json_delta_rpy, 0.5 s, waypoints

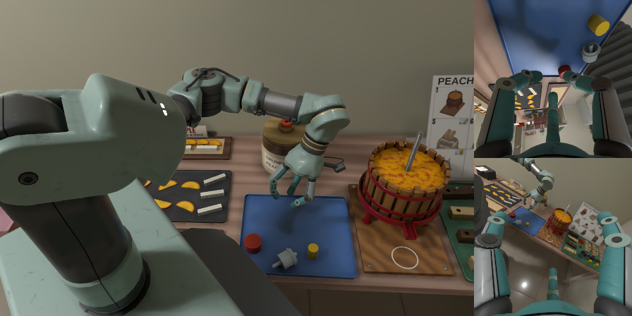R 341 -319 1214, 47 82 -33, 84 -52 -11, 142, tips 0 -82 147, 71 41 147, -71 41 147. L 449 197 904, -39 8 -92, -8 -100 -6, 39, tips 0 27 147, 24 -14 146, -24 -14 146. Base. Camera 38 -217 1606, 39 60 -70, 79 -60 -7

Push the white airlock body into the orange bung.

{"right": {"position": {"x": -0.1, "y": 0.3, "z": 0.0}, "rotation": {"roll": 0.0, "pitch": 0.1, "yaw": 0.0}}, "left": {"position": {"x": -61.1, "y": -69.7, "z": -37.7}, "rotation": {"roll": -2.4, "pitch": 10.0, "yaw": -7.5}, "grip": 0.27, "thumb": {"thumb_x": 0.0, "thumb_y": -0.2, "thumb_z": 0.1}, "index": {"index_x": -0.3, "index_y": 0.5, "index_z": 0.4}, "middle": {"middle_x": 0.2, "middle_y": -0.5, "middle_z": 0.5}}, "base": {"forward": -0.3, "left": -0.1, "turn_left": 0.0}}
